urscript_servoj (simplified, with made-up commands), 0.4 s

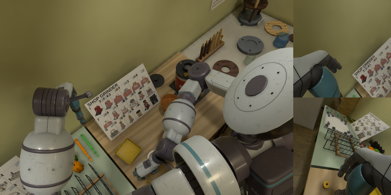R joints 94 -5 -105 124 35 -70 56, 243 337 92, 0 0 -100, 19 98 0, 34, tips 22 31 153, 34 85 155, 9 85 155. L joints 33 83 33 124 86 -95 30, 517 480 509, 0 0 -100, -100 0 0, 119, tips 21 14 152, 30 -130 154, 6 -130 154. Torso joints 447. Base. Camera -4 361 1208, 51 -18 -85, -45 -89 -9
right: servoj([1.6485, -0.0835, -1.8252, 2.1556, 0.6117, -1.2159, 0.9845])
right: rq_move(183)
right: set_thumb([0.022, 0.031, 0.153])
right: set_index([0.034, 0.085, 0.155])
right: set_middle([0.009, 0.085, 0.155])
left: servoj([0.5697, 1.4442, 0.5736, 2.1610, 1.4994, -1.6593, 0.5210])
left: rq_move(0)
left: set_thumb([0.021, 0.014, 0.152])
left: set_index([0.030, -0.130, 0.154])
left: set_middle([0.006, -0.130, 0.154])
set_torso([0.447])
set_base([0.000, 0.000, 0.0000])

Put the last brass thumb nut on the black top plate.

right: servoj([1.5170, -0.0732, -1.8098, 2.1062, 0.5860, -1.1928, 0.7924])
left: servoj([0.5691, 1.4429, 0.5731, 2.1607, 1.4988, -1.6592, 0.5205])
set_base([0.000, 0.000, 0.0002])
